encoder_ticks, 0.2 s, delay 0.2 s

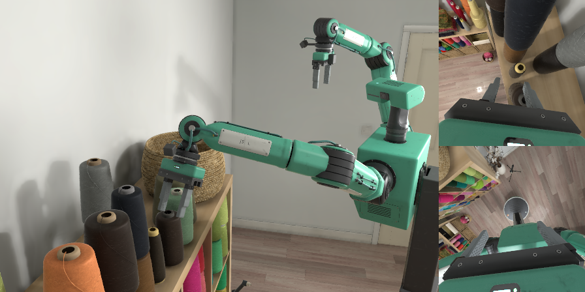R joints 160 8 -104 74 -22 107 -111, 345 41 1748, 0 0 -100, 0 -100 0, 110. L joints -2 118 1 59 92 -89 -122, 413 880 1546, 1 45 -89, 100 -4 -1, 52. Torso joints 896. Camera -189 1577 2036, 52 -79 -33, -83 -55 0
3872,2136,870,2893,1798,3268,783,110,2028,3391,2057,2724,3090,1032,663,52,896

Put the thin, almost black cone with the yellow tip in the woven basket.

3872,2135,870,2892,1798,3268,783,110,2067,3339,2040,2739,3037,1127,541,52,896
